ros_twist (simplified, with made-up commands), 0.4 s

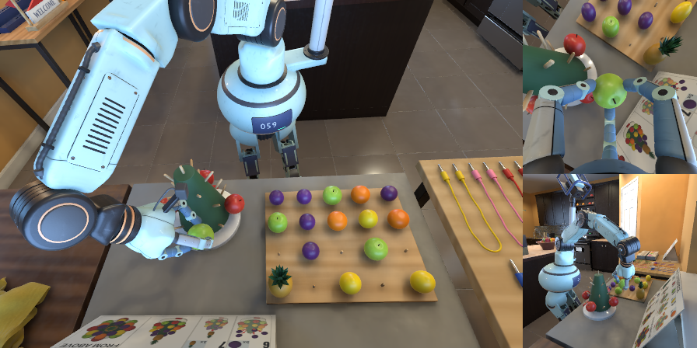R 477 -277 946, -12 48 -87, 97 -14 -21, 45, tips 0 -31 145, 26 14 146, -27 15 146. Base. Camera 721 -166 1426, -60 10 -80, 25 97 -7

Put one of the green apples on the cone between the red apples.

twist: {linear: {x: -0.107, y: -0.189, z: -0.091}, angular: {x: 0.22, y: 0.16, z: -0.28}}
gripper: {position: 0.029}
thumb: {thumb_x: 0.000, thumb_y: 0.000, thumb_z: 0.000}
index: {index_x: 0.000, index_y: 0.000, index_z: 0.000}
middle: {middle_x: 0.000, middle_y: 0.000, middle_z: 0.000}
cmd_vel: {linear: {x: 0.000, y: 0.000}, angular: {z: 0.000}}
